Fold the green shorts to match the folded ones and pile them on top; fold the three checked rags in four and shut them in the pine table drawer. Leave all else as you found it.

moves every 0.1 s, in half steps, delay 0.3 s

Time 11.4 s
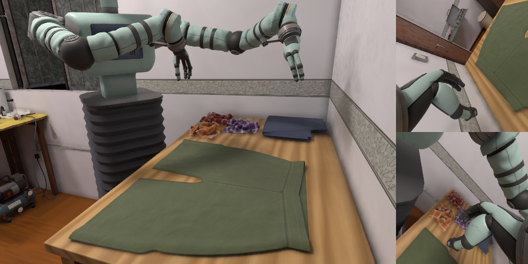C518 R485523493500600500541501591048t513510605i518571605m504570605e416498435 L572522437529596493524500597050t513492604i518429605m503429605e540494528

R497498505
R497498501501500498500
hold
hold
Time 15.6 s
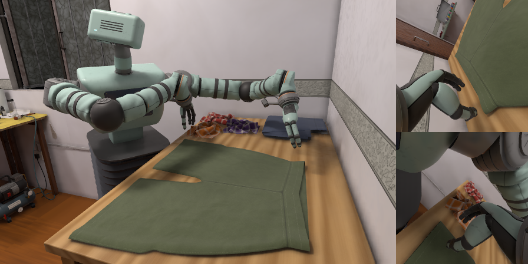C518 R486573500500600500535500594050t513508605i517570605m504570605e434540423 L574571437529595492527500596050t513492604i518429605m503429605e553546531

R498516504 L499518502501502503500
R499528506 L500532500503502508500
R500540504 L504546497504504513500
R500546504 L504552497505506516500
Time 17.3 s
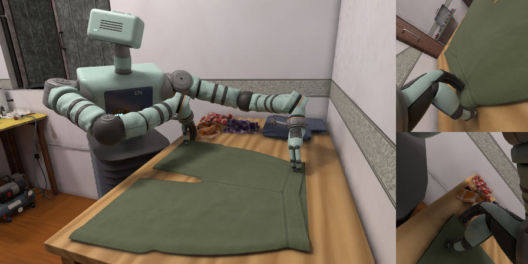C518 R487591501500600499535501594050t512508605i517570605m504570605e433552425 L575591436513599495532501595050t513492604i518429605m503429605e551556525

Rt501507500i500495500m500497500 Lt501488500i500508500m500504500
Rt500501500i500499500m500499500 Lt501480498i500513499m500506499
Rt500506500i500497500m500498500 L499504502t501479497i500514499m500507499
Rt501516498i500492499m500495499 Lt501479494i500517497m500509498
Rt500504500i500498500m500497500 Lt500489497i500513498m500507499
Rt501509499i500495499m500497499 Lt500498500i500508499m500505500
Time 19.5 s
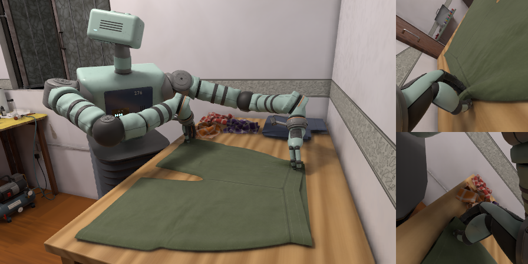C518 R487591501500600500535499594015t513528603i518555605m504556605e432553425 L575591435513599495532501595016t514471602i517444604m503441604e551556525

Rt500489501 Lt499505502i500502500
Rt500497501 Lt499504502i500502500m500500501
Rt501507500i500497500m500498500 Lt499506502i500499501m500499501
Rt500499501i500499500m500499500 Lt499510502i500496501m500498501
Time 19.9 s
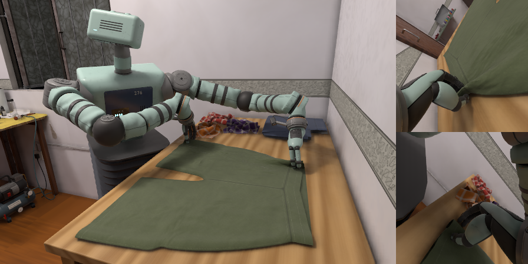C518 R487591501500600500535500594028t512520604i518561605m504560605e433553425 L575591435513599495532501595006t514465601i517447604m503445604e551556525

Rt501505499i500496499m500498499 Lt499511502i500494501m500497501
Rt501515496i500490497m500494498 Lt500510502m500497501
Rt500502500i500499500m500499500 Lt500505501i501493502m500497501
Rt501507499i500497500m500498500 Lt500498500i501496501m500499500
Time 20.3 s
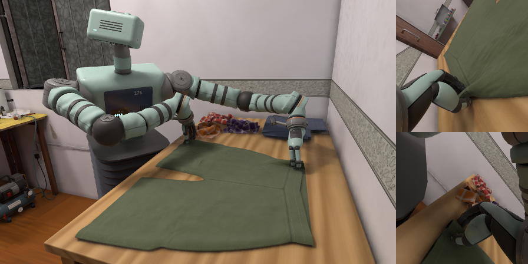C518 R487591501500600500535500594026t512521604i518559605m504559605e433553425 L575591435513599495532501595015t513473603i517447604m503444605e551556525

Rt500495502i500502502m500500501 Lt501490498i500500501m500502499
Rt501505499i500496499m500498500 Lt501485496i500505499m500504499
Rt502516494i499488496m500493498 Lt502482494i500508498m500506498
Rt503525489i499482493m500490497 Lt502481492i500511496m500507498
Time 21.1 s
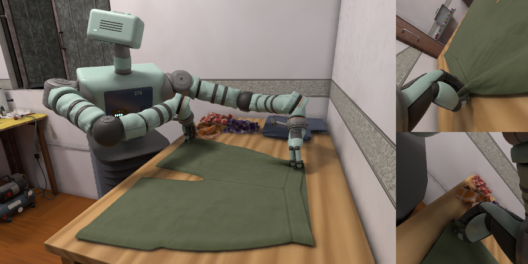C518 R487591501500600500535500594004t513534601i517550603m504551603e432553425 L575591435513599495532501595004t514465601i518449603m503447603e551556525

Rt504521489i499484493 Lt502480490
Rt504522489i499484493m501492497 Lt502479489i500517493m500508497
Ri500483493 Li500518493m500508497
hold
Rt505523488m500491496 Lm500509497
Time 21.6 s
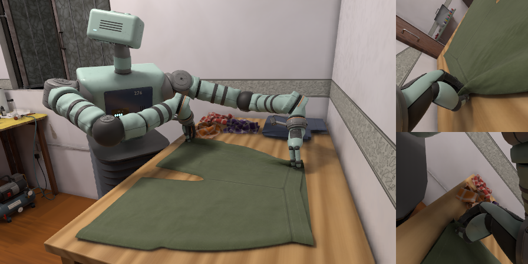C518 R487591501500600500535500594000t512536602i517548603m503549604e432553425 L575591435513599495532501595003t514464601i517449604m504449604e551556525

Lt502478489
hold
Ri503483492m501491496 Lt502477488i497518492
Li497519492m501509496
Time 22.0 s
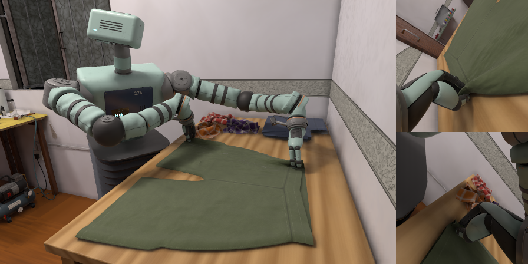C518 R487591501500600500535500594000t511536602i514547604m503549604e433553425 L575591435513599495532501595002t515464602i519449604m503450604e551556525

hold
Rt505524487m501491496 Lt503477488
hold
hold
R495494497i500482492m500490496 L498498499
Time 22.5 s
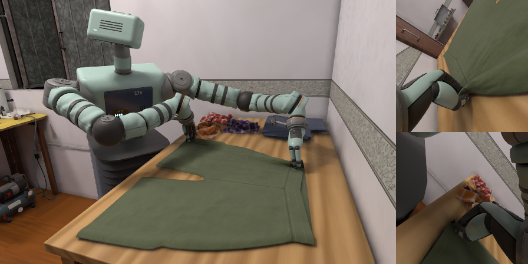C518 R487591501500600500535500594000t512536602i516547604m504549604e433553425 L575591435513599495532501595001t514464602i514449604m504451604e551556525

R495482493503500499500 L497492496502498496500
R495466488 L495482493503498495500
R493452483505500498500t503525487m500491496 L492470489503500495500
R489446481506500496500 L492466489503500495500t503476487
R488448479505500498500 L492468489503500495500i503520492
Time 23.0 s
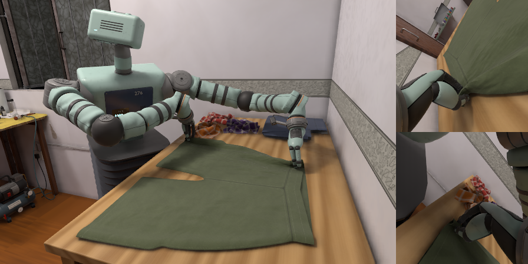C518 R487589500500600501535499594000t514536602i519547604m504547604e432552424 L575591435515599496531499595001t514464602i514449604m504451604e551555525

R489452477505500498500t502526486i497482491 L491472487503500495500m500509496
R490456475505500498500 L491476487503500495500
R489456472505500498500i497481491 L493476487503500495500
R489458472505500498500 L493476487t502475486i501520491
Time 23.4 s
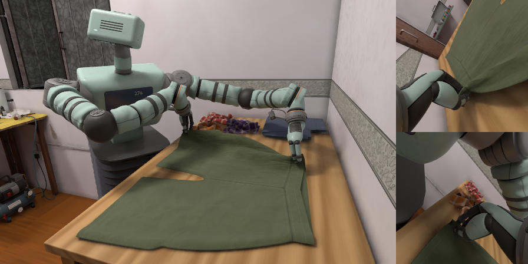C518 R485577495502600505535494594000t514536603i519547604m504544603e429547419 L574584432519598498531496595001t514464602i515449605m504451604e551552522

R488458471505500498500m501493497 L491476487502500496500
R487458469505498498500m501492496 L491478487504500497500m501508496
R488460467505498498500t503526485 L491478487504500497500
R487462464505500498500m500492496 L491478487502500496500
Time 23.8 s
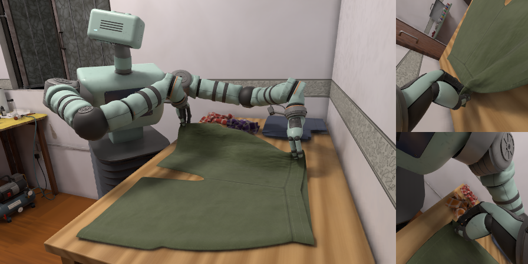C518 R484568489504599510535490593000t514536603i518547605m503545604e425544415 L573580429522598500531493595001t516465603i517450605m503453604e551550519

R485462463505500498500 L491478487502500496500
R485462463505500498500 L490480488502500496500
R486464461505500498500i498480490 L491480487504500496500
R485466459505500498500 L491480487
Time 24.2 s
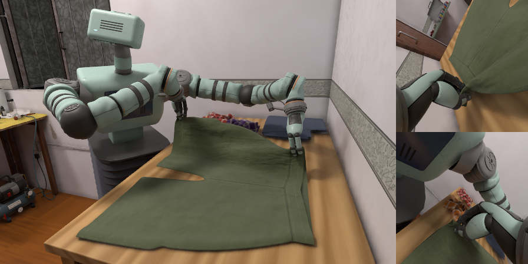C518 R481560481506599514534485593000t514536603i519547605m504545604e420541410 L572575426524597502531490595001t517465603i519450605m504453604e551547515

R483466458505500498500 L491482487502502496500
R481466457505500498500 L491484487502502496500
R482468455505500498500 L489484486502500496500
R483470453505500498500 L489484486502500496500
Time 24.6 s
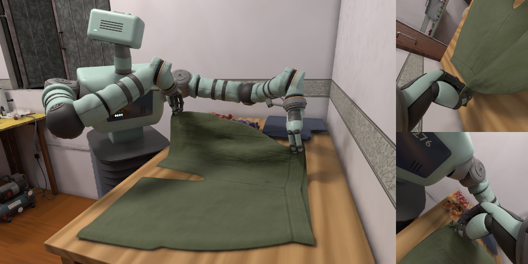C518 R478552472507598518534480592000t514536603i517547605m504544604e414539406 L570572423526596505531487594001t517465603i519450605m504453604e550545510

R482474455504500500500 L491486487504500497500
R484478461503500499500 L492488489504500497500
R487484469503500499500 L493492492
R491488478503500499500 L494492495501500498500
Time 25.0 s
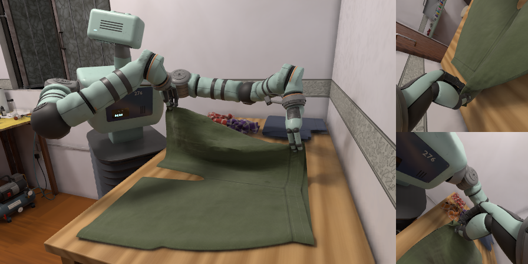C518 R475546462509597522534476591000t513536603i517547605m504544604e407537402 L569569419529596506531485594001t517465603i519450605m504453604e549543506

R494492490 L496494498
hold
hold
R497496501
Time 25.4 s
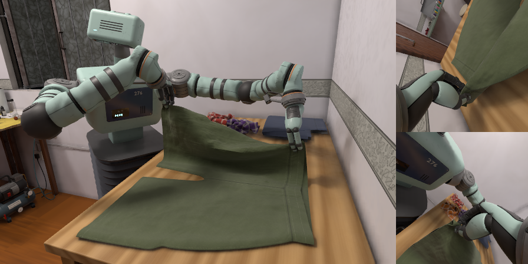C518 R473543456509596525534474590000t513536603i517547605m504544604e402537400 L568568417530595508531483593001t517465603i519450605m504453604e548542503

hold
hold
R497498501 B504495500
B511485500
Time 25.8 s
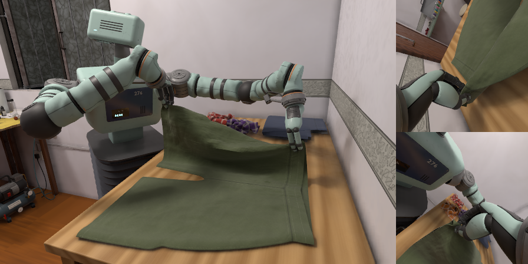C518 R473543456509597524534474591000t513536603i517547605m504544604e402537400 L568568417530595508531483593001t517465603i519450605m504453604e548542503

B520473500
B527463499
B532457499
B533455499
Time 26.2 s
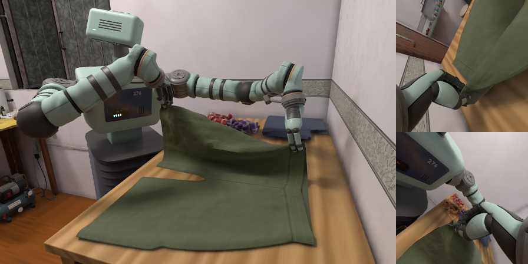C518 R471542452509597524534475591000t513536603i517547605m504544604e400537397 L567568414530595507531483594001t517465603i519450605m504453604e547542500

B531457499
B526464499
B520473499
B511485499
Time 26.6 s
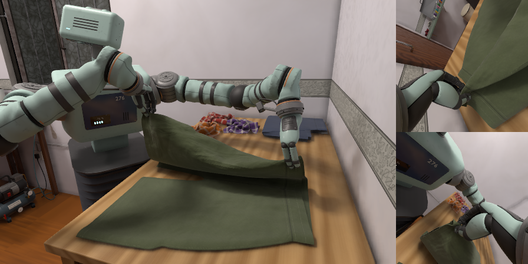C518 R460543428509596525534473590000t513536603i517547605m504544604e391537376 L556568389530595508531482593001t517465603i519450605m504453604e538542478

hold
hold
hold
hold
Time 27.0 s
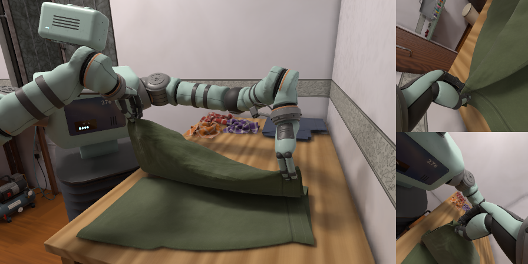C518 R455543416510596525534473590000t513536603i517547605m504544604e384537363 L550568378530595508531482593001t517465603i519450605m504453604e532542465

hold
hold
hold
hold
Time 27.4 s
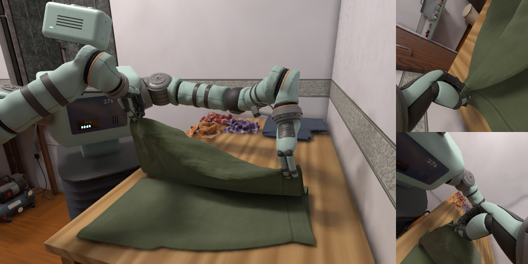C518 R456543418509597524534474590000t513536603i517547605m504544604e384537363 L551568379530595508531483593001t517465603i519450605m504453604e531542465

hold
hold
hold
hold
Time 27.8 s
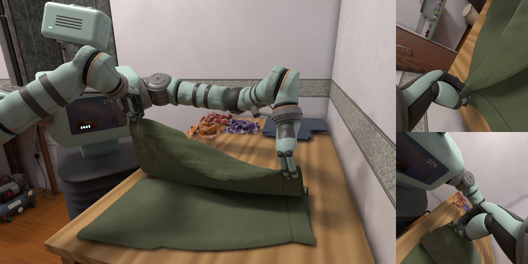C518 R456543418509597524534474590000t513536603i517547605m504544604e384537363 L551568379530595508531483593001t517465603i519450605m504453604e531542465

hold
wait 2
R492500489501502498500 L497498496501500498500
R488504474502502496500 L497500492504500497500
R482508460505502494500 L496502487505502494500
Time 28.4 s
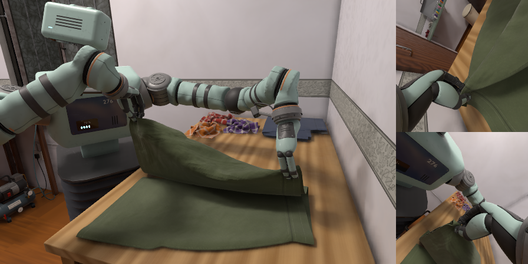C518 R456543418509597524534474590000t513536603i517547605m504544604e384537363 L551568379530595508531483593001t517465603i519450605m504453604e531542465

R480512452505504494500 L496504482506502492500
R479516449505506494500 L496504482506500492500
R479518449506504492500 L496504485507502490500
R480520452506504492500 L496506485507502490500
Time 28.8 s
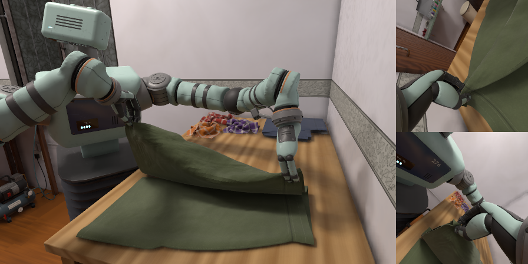C518 R453545411513595527535470589000t513536603i517547605m504544604e380540362 L551569377533594510532479592001t517465603i519450605m504453604e530542462

R480522454505506494500 L496508485506502492500
R482524455505506494500 L496508485508500493500
R483526458505504494500 L497510487508500493500
R484526461505504494500 L496510489506502492500
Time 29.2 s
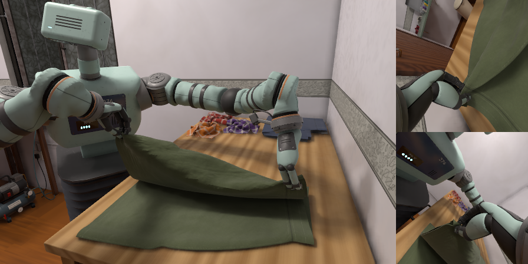C518 R449549400519593531537464586000t513536603i517547605m504544604e371546361 L551571373539591515531472591001t518465603i519450605m504453604e528541456

R486526461505504494500 L498510490506502492500
R485528463505504494500 L496510489506502492500
R486530466505506494500 L496510491506502492500
R488532467505506494500 L495510493505502494500
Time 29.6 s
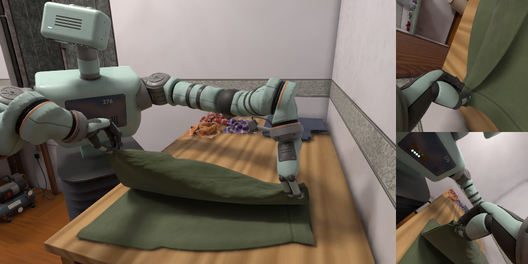C518 R446556390525590534538458583000t513536603i517547605m504544604e363553361 L551574370544588520530465589001t518465603i519450605m504453604e524541451

R487534469504504496500 L498512495505500494500
R488536471504504496500 L498514495507500495500
R489538472504506496500 L498514495507502495500
R489540472504506496500 L496514494505502494500
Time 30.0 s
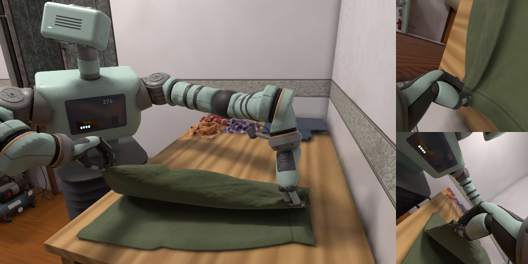C518 R444563382531587537539453579000t513536603i517547605m504544604e358559363 L551577367549584524529459586001t518465603i519450605m504453604e521541447

R489544472504506496500 L497514496505502494500
R492546476504506496500 L497516496505502494500
R493546479504504496500 L497516496505502494500
R491544482504504497500 L496516498504502496500t499474486
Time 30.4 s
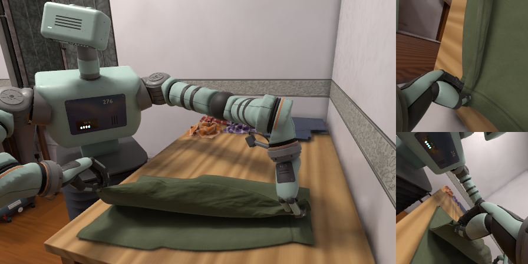C518 R442573375536585539540448576000t513536603i517547605m504545604e355565365 L551581365552581527528453584001t518465603i519450605m504454604e518541443

R492538485504504497500 L497514501504502496500
R496528491 L497510501504500496500
R496518494501502498500 L498504504
R497508496 L498500504
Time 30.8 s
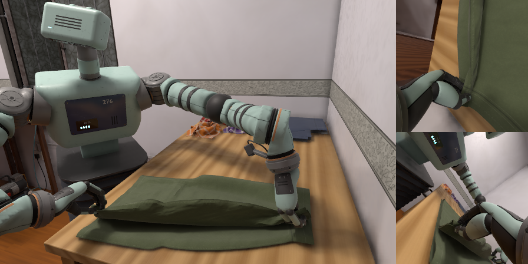C518 R440583370539582541541444572000t513536603i517547605m504545604e353571368 L551586364556577530528449581001t518465603i519450605m504454604e515542439

R499500502
hold
hold
hold
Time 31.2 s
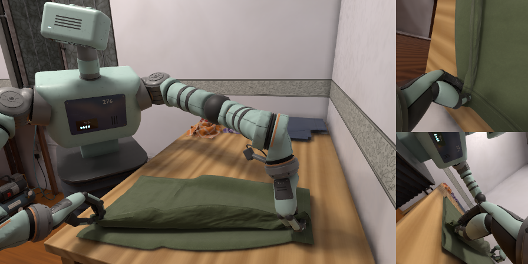C518 R440587369541581542541443571000t513536603i517547605m504545604e353573370 L551587364557576531527447581000t518465603i519450605m504454604e514543438

Lt499475487i497519492m500507497
Rt502519491i500484494m500494497 Lt498478489i498517493m500506497
Rt500505498i500495498m500501499 Lt498479490i496516494m500505498
R497496501t499493501i499503500m500506501 Lt495484493i494512495m500502498
R498496499i496503501m500505501 L496496503t494497498i496505498m500498500
R498494499t500486502i498509501m500509501 L497494501t495509501i500496500m500492502
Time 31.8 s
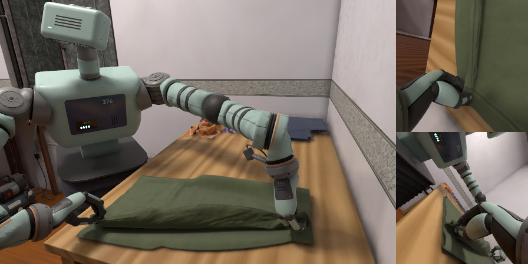C518 R440587369541581542541443571000t514536603i519547605m504544604e353573370 L551587364557576531527447581001t520466603i523451605m504454604e513543438

R498494499t500493501i499504500m500504500 L497494501t495507501i500498500m500495502
R497494496t500491501i499508500m500507500 L496494500t495513501i500492500m500490501
R497494496t500499500i500501500m500501500 L496494500t497508500i500496500m500496500
R497492496t500494500i500506500m500506500 L496494500t499509500i500493500m500493500
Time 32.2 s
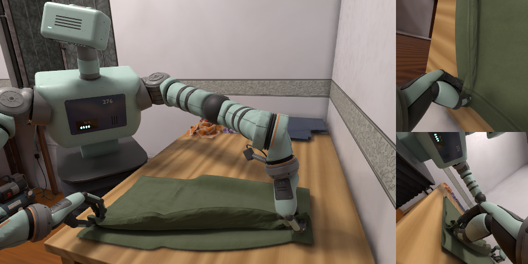C518 R440587368541581542541443571008t513530604i518550606m503550605e353573370 L551587363557576531527447581004t516468603i518450605m504451604e513542437

R496492494t500499500i500501500m500501500 L495494497t500501500i500498500m500499500
R495492493t500493500i500507500m500507500 L493492496t501505500i500494500m500494500
R496490491499500502500t500498500i500502500m500501500 L492488494497500501500t501501500i500498500m500498500
R494482486494500504500t500493500i500507500m500506500 L488482489494500504500t501507500i500493500m500492500
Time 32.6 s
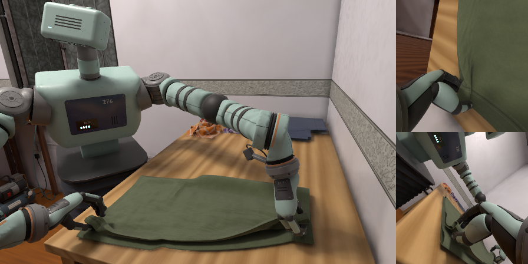C518 R439586367541581542541443571020t513523605i518555606m503556605e353572369 L550587362557576531527447581023t512479604i518444605m504444605e512542436

R490474479491500504500t500499500i500501500m500501500 L481474484490500506500t500502500i500498500m500498500
R488468474490500506500t500494500i500506500m500506500 L479466480490498506500t500507500i500493500m500493500
R488462471490502506500t500499500i500501500m500501500 L477460484490498506500t500502500i500498500m500498500
R488460471489504508500t500493500i500506500m500507500 L476456495489498508500t500507500i500493500m500493500
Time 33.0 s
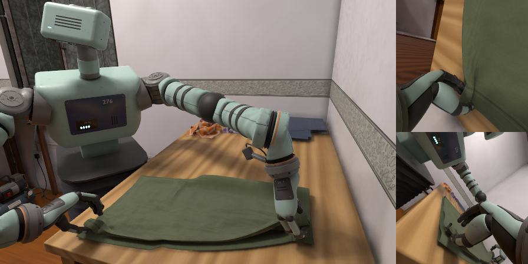C518 R438584364540582540542445572029t512518605i518560606m503560605e354570368 L549585359556578530527449582031t513482604i518439605m504439605e509540433

R492458476487506509500t500493500i500506500m500507500 L477454506487498512500
R497454479485508512500i500506500 L473448522485498517500t500505500
R504450479484512514500 L467440535486500520500
R505448480481514515500 L461438546485500521500e549502554
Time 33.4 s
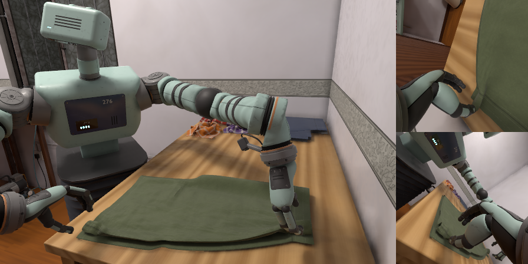C518 R436577357536587533546452575038t512514605i518565606m503564605e353562364 L544577355551583524529457586041t513487604i518433605m504434605e508536432

R508448479481514515500 L455440549485498521500
R510454480484514514500 L451452549487500522500
R511462483486516515500 L449464544487500521500
R513468484488518514500 L448472541490502520500
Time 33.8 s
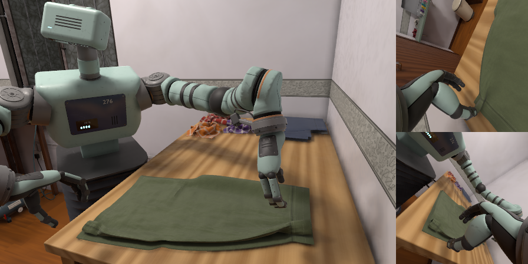C518 R436567351528594519556467576050t512508605i518570606m503571605e353552361 L537565360539591514533472590050t513492604i518429605m504430605e520538444

R513472484489518512500 L446476540493504519500
R513474484489518512500 L442480540493506519500
R513476484489520512500 L439482541493506519500
R513480487490518511500 L443488538495506515500
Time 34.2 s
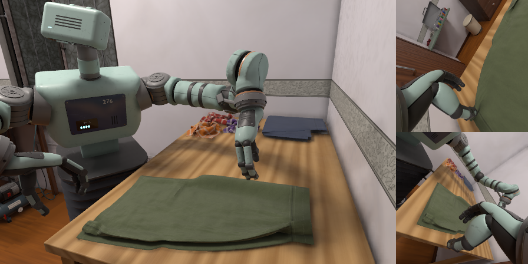C518 R438559346519598506568483571050t512508605i518570606m503571605e356543359 L525557369526596505536486592050t513492604i518429605m504429605e527539455

R512484490491514509500 L448492532495504513500
R510490494495512506500 L459494524496504512500
R506494496496508504500 L470496516498504508500
R503494499 L484496510
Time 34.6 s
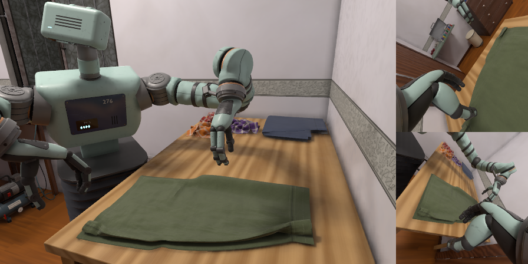C518 R441555342509600497578495562050t512508605i518570606m503571605e360537359 L512554378514599498541496591050t513492604i518429605m504429605e531540463

hold
L497498501
L497498501
hold
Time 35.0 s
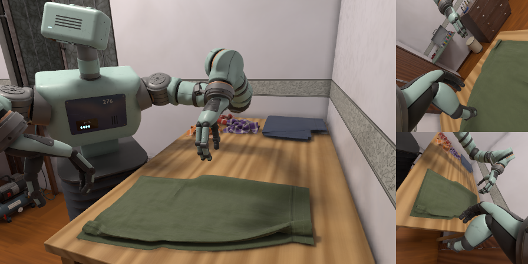C518 R443554341505600493582500557050t512508605i518570606m503571605e362534359 L506554381509600496543500590050t513492604i518429605m504429605e532541466

hold
R498504517500496500500t501502500i500499500m500498500 L520504496498498499500t500498500i500502500m500502500
R496512534500490500500t501504500i500498500m500497500 L542510488t500496500i500503500m500503500
R498518548503484499500t500505500i500496500m500495500 L561518481497498496500t500495500m500501500
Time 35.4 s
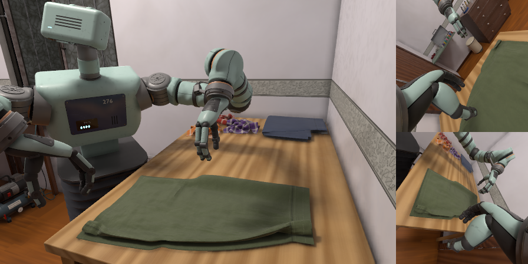C518 R443554341505600493582500557050t512508605i518570606m503571605e362535359 L506554381508600496543500590050t513492604i518429605m504429605e532541466

R498524557503480499500t500505500i500496500m500495500 L574524477496496494500t501487499i499507500m500504500
R497528559503480499500t500504500i500495500m500495500 L579528477495496493500t500496500i500504500m500505500
R498528557503478499500t500504500i500495500m500495500 L573528479495496493500t500496500i500505500
R498528553502478501500t500504500i500494500m500495500 L568528481495496493500t500498500i500505500m500505500
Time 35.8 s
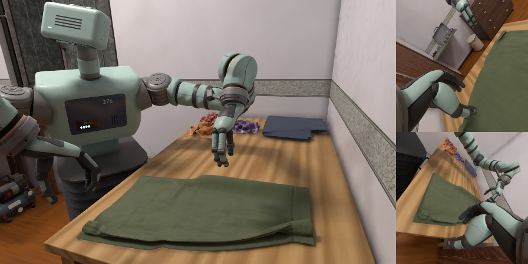C518 R443557349506600494577499564043t513512605i518568606m503567605e360537359 L516557378510599495542500591044t513488604i518432605m504431605e532543466

R497530550502478501500t500504500i500494500m500495500 L564530481495496493500i500505500m500505500
R498530544503478499500t500504500i500494500m500495500 L558530482495496493500t500497500i500505500m500505500
R499530538503478499500t500507500i500494500m500495500 L553530484495494493500t500495500i500505500m500507500
R499530533503478499500t500505500i500494500m500495500 L545532487496494494500t500492500i500505500
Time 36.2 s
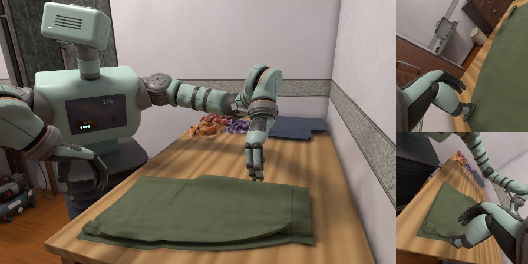C518 R442564361507600496565499576033t513516605i518562606m503561605e359543359 L533564372514599492540502592032t513482604i518438605m504437605e530547464

R499532529503478499500t500507500i500494500m500495500 L539532488496496494500t500495500i500505500m500505500
R499532524502480501500i500494500m500495500 L532530489495496493500i500505500m500505500
R499532520500486500500t500505500m500495500 L527530491t499497500i500505500m500505500
R501534516500492500500i500498500m500498500 L521534493497498496500i500505500m500505500
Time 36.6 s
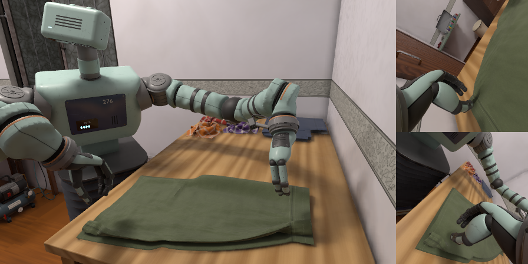C518 R443572369508600499551497586021t513522605i518555606m503556605e361548360 L544572369518598490536503593019t513476604i518444605m504444605e529550461

R500536513t500509498i500493498m500497499 L519536494t500497500i500503500
R499536511t500502500i500499500m500498500 L515534496t500497499i500503499m500502499
R498532508t500507498i500495498m500497499 L511530496t501488496i499508497m500505498
R498524504t500498500i500502500m500499500 L505524498t500499500i500501500m500501500
